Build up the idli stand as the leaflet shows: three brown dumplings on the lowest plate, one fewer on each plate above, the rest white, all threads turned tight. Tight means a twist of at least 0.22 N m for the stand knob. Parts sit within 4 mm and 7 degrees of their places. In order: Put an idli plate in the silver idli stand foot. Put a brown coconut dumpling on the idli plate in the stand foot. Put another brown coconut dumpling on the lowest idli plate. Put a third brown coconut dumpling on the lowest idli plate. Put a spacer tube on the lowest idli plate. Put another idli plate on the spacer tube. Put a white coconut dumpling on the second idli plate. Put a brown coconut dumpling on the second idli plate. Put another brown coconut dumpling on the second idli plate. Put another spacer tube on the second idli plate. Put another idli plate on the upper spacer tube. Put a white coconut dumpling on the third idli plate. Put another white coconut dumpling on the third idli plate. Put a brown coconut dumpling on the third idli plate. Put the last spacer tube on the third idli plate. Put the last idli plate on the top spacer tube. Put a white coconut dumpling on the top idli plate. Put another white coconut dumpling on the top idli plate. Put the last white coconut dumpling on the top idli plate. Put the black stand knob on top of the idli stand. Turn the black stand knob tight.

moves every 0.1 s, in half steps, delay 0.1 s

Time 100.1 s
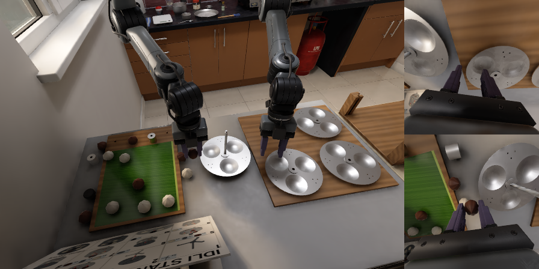C547 R495626341500600500597500526032e445551414 L558633341497598482599500486045e563551437

R612504492500450500500 L570506461530492497500
R596518496500458500500 L551504473521494497500
R576530496499468498500 L532502484513496498500
R543534501502480499500 L513502494506498499500
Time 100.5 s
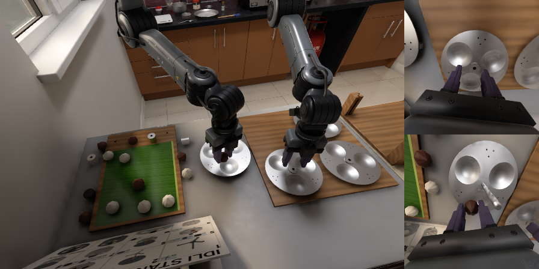C547 R517629339500600500583501556032e456549401 L570634335500600499600500491045e566548421

R514528502
R503516501 L500500500
R500504500499500498500
hold
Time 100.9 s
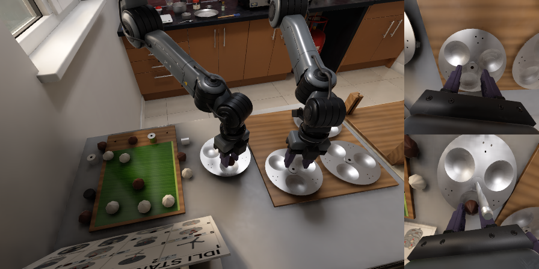C547 R519633339500600500581500559032e458548399 L571634335500600500600500491045e566548420

hold
hold
hold
R497506499
R497512499
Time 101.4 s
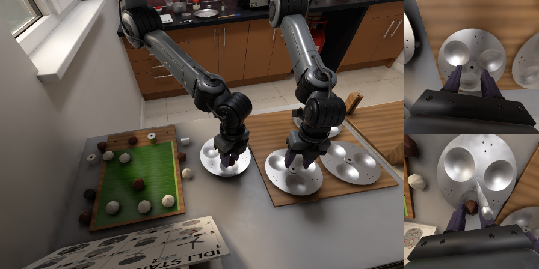C547 R519633339500600500581500559032e458548399 L571634335500600500600500491045e566548420

R498520501500502500500
R500524500
R498522501
R500514500500500500515
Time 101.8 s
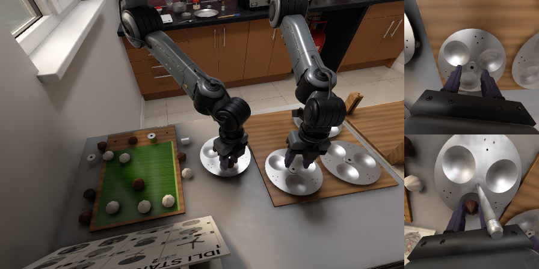C547 R518638339500600500582500558032e459547398 L571634335500600500600500491045e566548420

R500508500
hold
hold
hold
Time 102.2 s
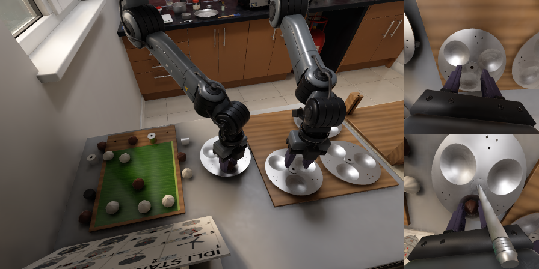C547 R518640339500600500582500558038e460547397 L571634335500600500600500491045e566548420

hold
R500498500
R500488500
R500472500
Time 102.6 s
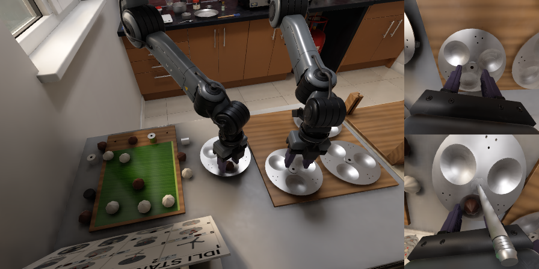C547 R518639339500600500582500558047e459547398 L571634335500600500600500491045e566548420

R498450501
R493434499501496502500
R471442490504480505500
R445464482508464507500
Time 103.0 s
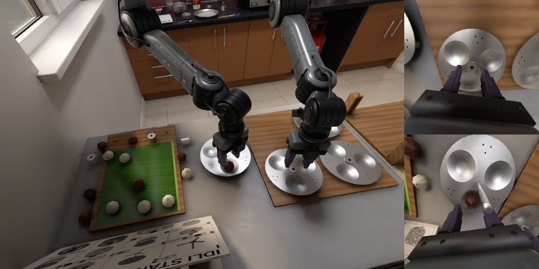C547 R517627339500600501580500561047e455549401 L571634335500600500600500491045e566548420

R421492480510452511500
R410516488511442514507
R411524504511438517500
R417524521509438518500
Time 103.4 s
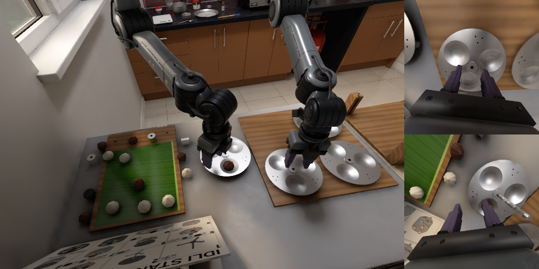C547 R499627336489599506550501587048e448549398 L571634335500600500600500491045e566548420

R425526539507438519500
R431524549505438520500
R439522552503444519500
R449518551501452515500
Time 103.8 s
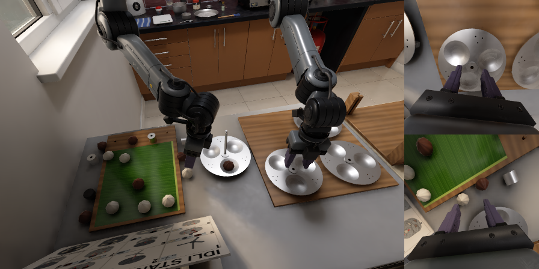C547 R483632345473596501505501600054e434549399 L571634335500600500600500491045e566548420

R467512541501466511500
R482508527501480506500
R494504510
R499500503500498500500
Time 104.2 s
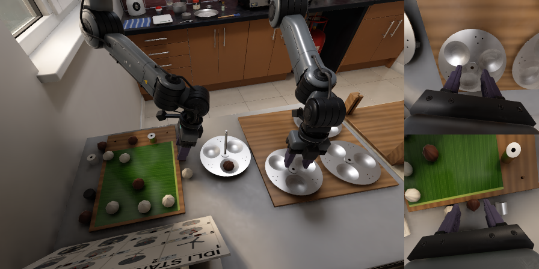C547 R477635353466594494482500598054e427548400 L571634335500600500600500491045e566548420

R500500500
hold
hold
hold
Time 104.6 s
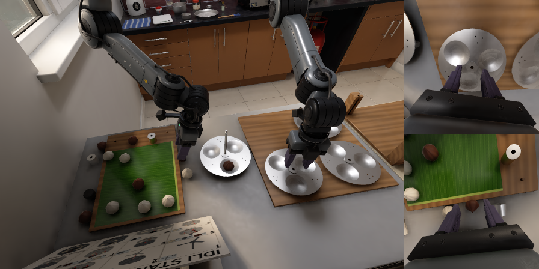C547 R477635353466594494481500598054e427548400 L571634335500600500600500491045e566548420

R500508500
R499516498
R501528497
R502538499
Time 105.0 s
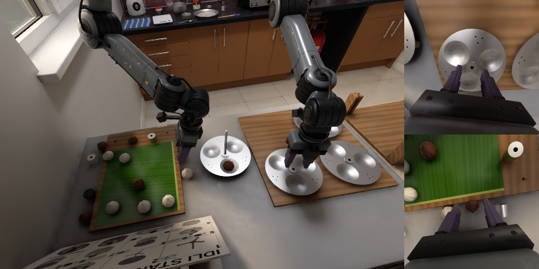C547 R477638352466594494482500598054e428547397 L571634335500600500600500491045e566548420

R500532500
R500520500500500500477
R500510500
hold
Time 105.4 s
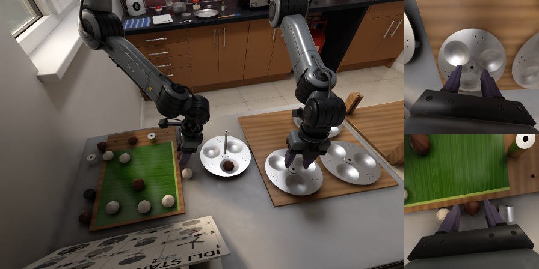C547 R477643352466594494481500598054e430547395 L571634335500600500600500491045e566548420

hold
hold
hold
hold
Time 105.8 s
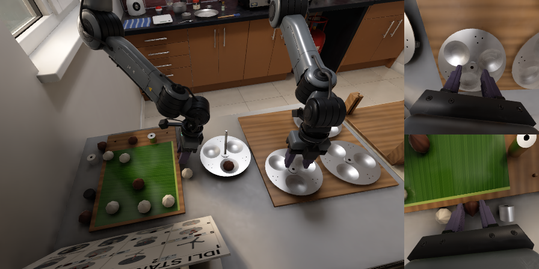C547 R477643352466594494481500598034e430547395 L571634335500600500600500491045e566548420

hold
R500498500
R500490500
R503478501501502497500
R515466504501510493500
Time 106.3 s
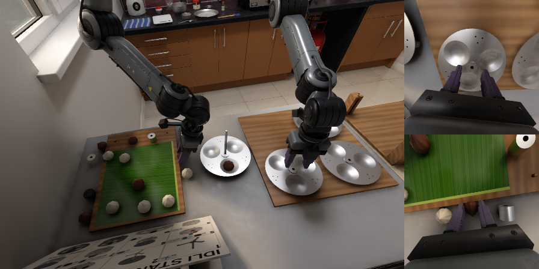C547 R477642352467594494482500598033e429547396 L571634335500600500600500491045e566548420

R529462506501518484500
R551472509502530472500
R564486509500542464500
R573492509498546459500
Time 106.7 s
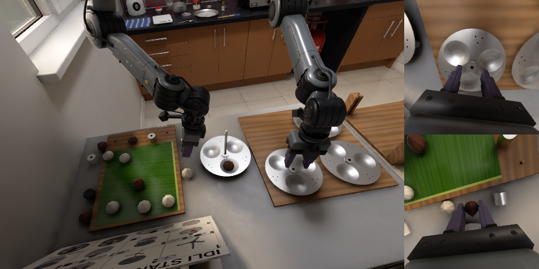C547 R485635354482598500500500600033e432550407 L571634335500600500600500491045e566548420

R575492508493546459500e508506543
R567492505491542462500
R556492501490536467500
R540494500491526478500
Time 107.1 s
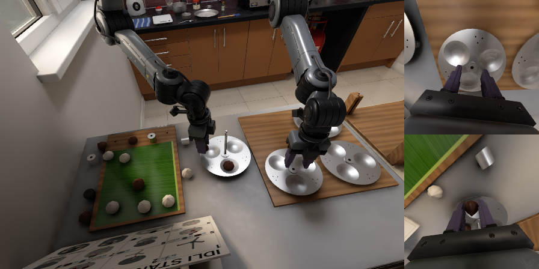C547 R501633355511599496533500594033e433551415 L571634335500600500600500491045e566548420

R525496501494514487500
R512496501496506493500
hold
hold
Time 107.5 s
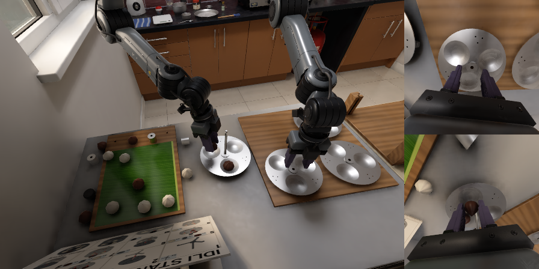C547 R505632355519598491543500590033e431551417 L571634335500600500600500491045e566548420

hold
hold
R499506498
R501514497
R501520497
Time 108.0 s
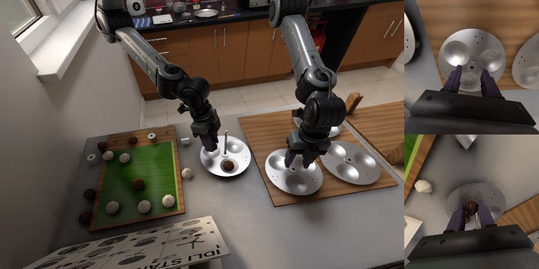C547 R505633355519598491543500590033e432551416 L571634335500600500600500491045e566548420

R502526499
R500522500
R500514500500502500515
hold
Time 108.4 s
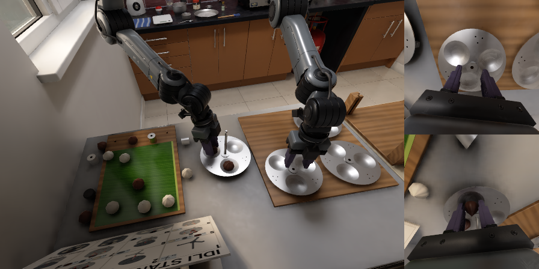C547 R505638355519598491543500590033e432551415 L571634335500600500600500491045e566548420

R500502500
hold
hold
hold
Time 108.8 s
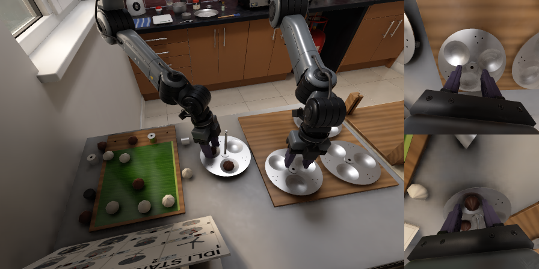C547 R505639355519598491543500590048e433551415 L571634335500600500600500491045e566548420

R500498500
R500486500
R500472500
R500466500
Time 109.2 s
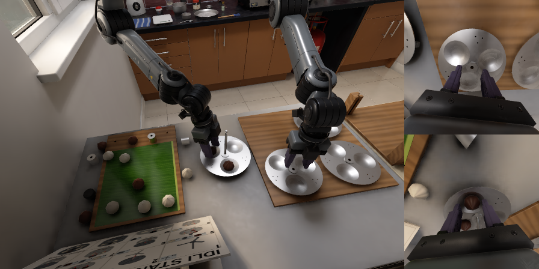C547 R505637355519598491543500590048e432551416 L571634335500600500600500491045e566548420

R500470500
R500482500
R500494500
hold
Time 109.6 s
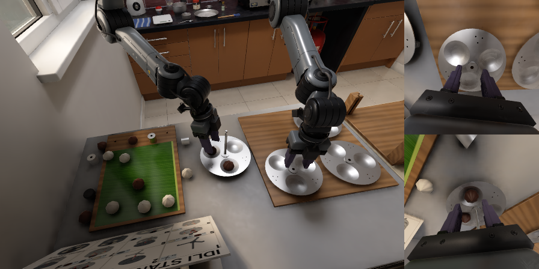C547 R505631355519598491543500590048e432551417 L571634335500600500600500491045e566548420

hold
hold
R498498501503496505500
R497498504505490511500
R497496504507482519500
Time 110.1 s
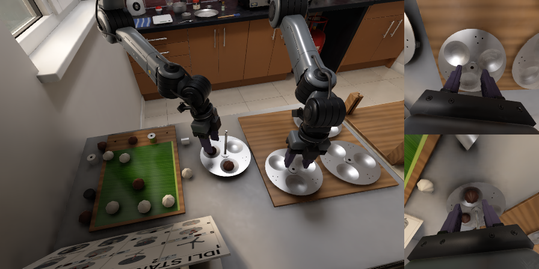C547 R505631355516599493540500592048e433551416 L571634335500600500600500491045e566548420

R494500505509478527500
R497520504509482522500
R497542504506488513500
R496540502503494505500
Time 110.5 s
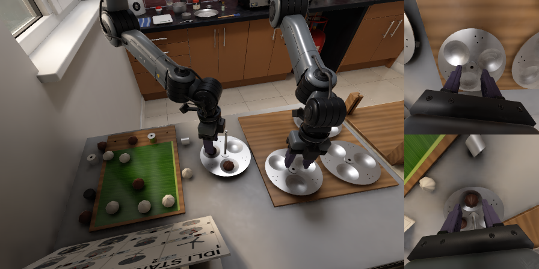C547 R504635356501600500527500596048e438551409 L571634335500600500600500491045e566548420

R498528501499498503484
R500514500
R500506500
hold
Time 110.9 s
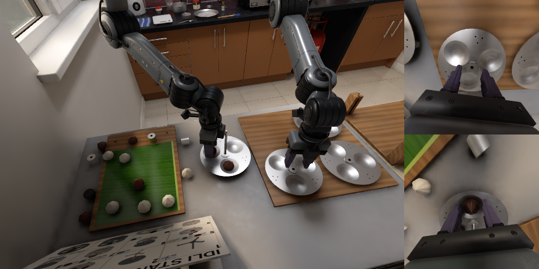C547 R504639356500600500526500596048e439551406 L571634335500600500600500491045e566548420

hold
hold
hold
hold
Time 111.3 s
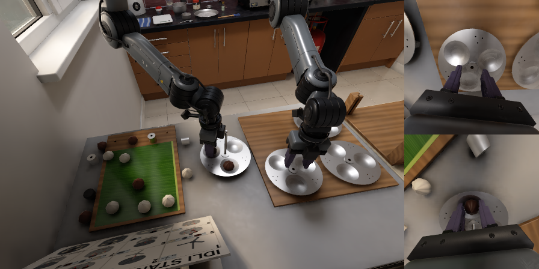C547 R504639356500600500527500596033e439551406 L571634335500600500600500491045e566548420

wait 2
R501500497
hold
R502498495
hold
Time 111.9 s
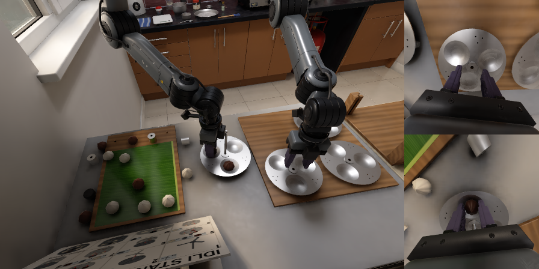C547 R504639356500600500527500596033e439550406 L571634335500600500600500491045e566548420

R500500500500500500515
hold
hold
hold
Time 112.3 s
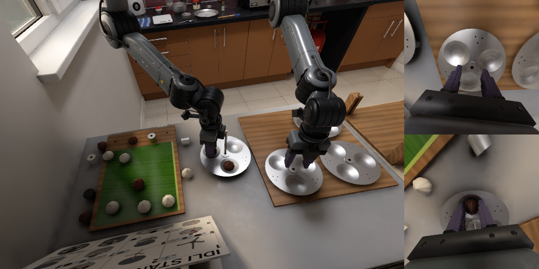C547 R504639356500600500527500596033e439551406 L571634335500600500600500491045e566548420

hold
hold
R500498500
R500486500
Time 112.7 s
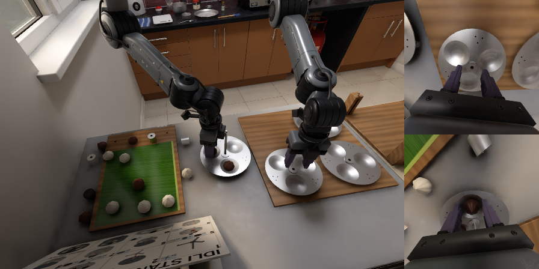C547 R504639356500600500527500596048e439551406 L571634335500600500600500491045e566548420

R499472498
R490452494502502499500
R473442486
R442464473500506500500
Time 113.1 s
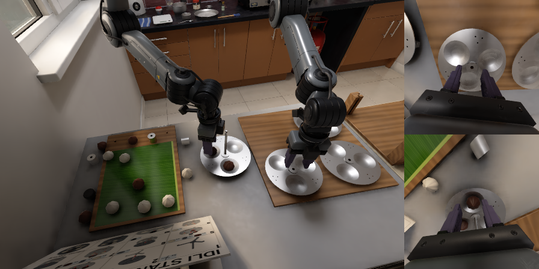C547 R502629354500600500527500596048e438551411 L571634335500600500600500491045e566548420

R413492458498510501500
R396506451501510502500
R395508449500510500507
R395512449500510500500
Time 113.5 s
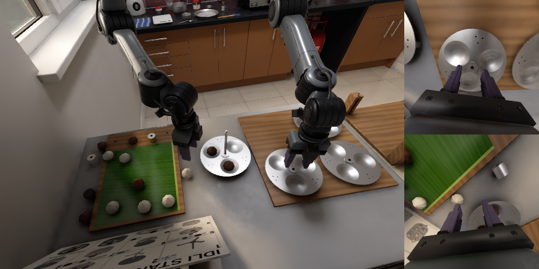C547 R481629344500600500535500594048e433551414 L571634335500600500600500491045e566548420

R393512450501510502500
R395510449500510500500
R398510450500510500500
R403510452498510501500
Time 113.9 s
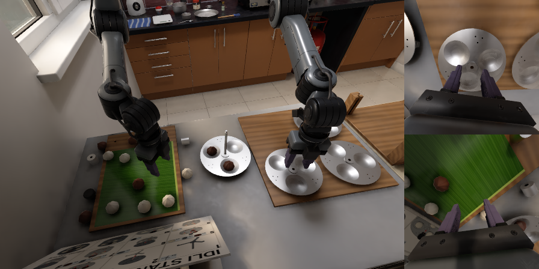C547 R457632333500600501542499591055e429550410 L571634335500600500600500491045e566548420

R416508456498508501500
R441506471500506500500
R464504482
R483502493
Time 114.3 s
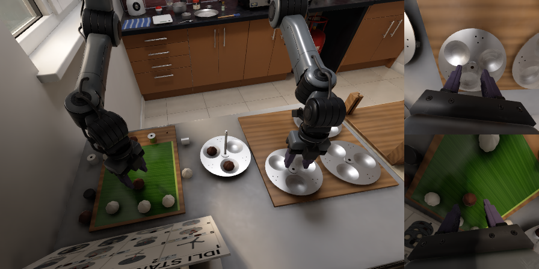C547 R443633326501600500546500589055e426549404 L571634335500600500600500491045e566548420

hold
hold
hold
hold
R501508502
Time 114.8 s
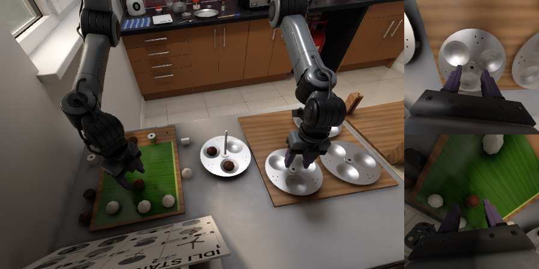C547 R443633325500600500546500589055e425548404 L571634335500600500600500491045e566548420

R504516503
R504528503
R504538503
R501534502
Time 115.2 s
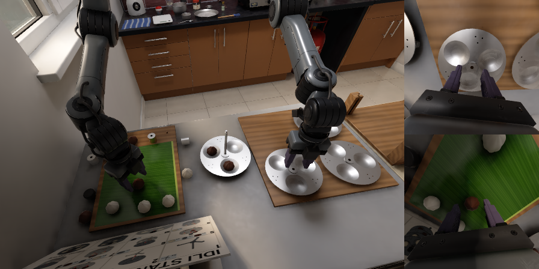C547 R443639326500600500546500589055e424548402 L571634335500600500600500491045e566548420

R500520500500500500477
R499508498
hold
hold
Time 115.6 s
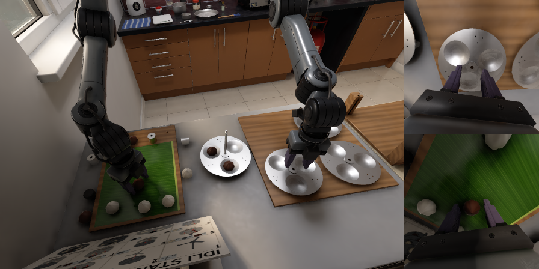C547 R443642326500600500546500589055e424548401 L571634335500600500600500491045e566548420

hold
hold
hold
hold
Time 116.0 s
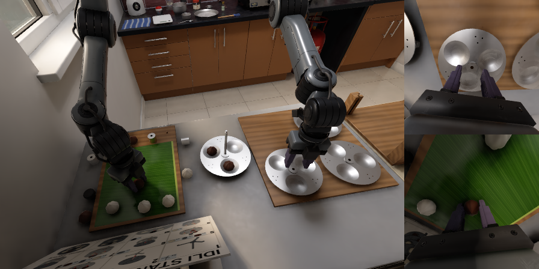C547 R443642326500600500546500589034e424548401 L571634335500600500600500491045e566548420

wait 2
R500498500
R500488500
R502476504
R512466521500494500500
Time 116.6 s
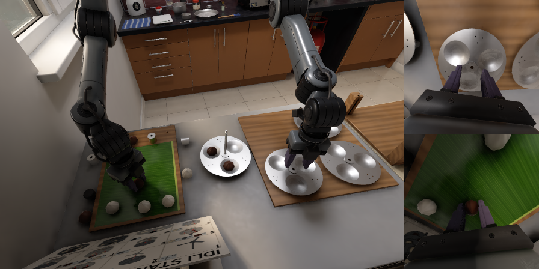C547 R443640326500600500546500589033e424548403 L571634335500600500600500491045e566548420

R526462543500484500500
R540474569500474500500
R554486587500466500500
R562492595500462500500
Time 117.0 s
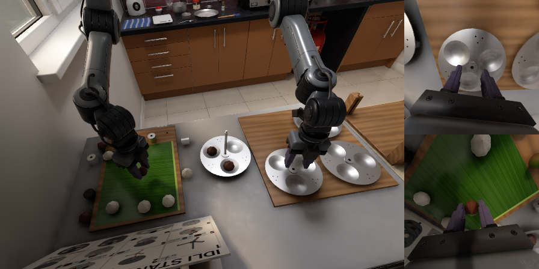C547 R450634337500600500532500595033e423549415 L571634335500600500600500491045e566548420

R567492592500460500500
R575490586502460499500
R582490580502458499500
R590490570500456500500
